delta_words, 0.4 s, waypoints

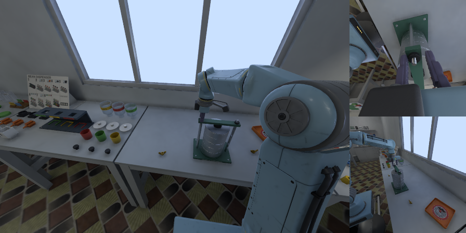R 133 359 458, -1 100 0, 14 0 99, 31. Camera 601, 0 60 80, 100 0 0

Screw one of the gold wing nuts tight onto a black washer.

R left 4 up 33 near 3 tipaway 0
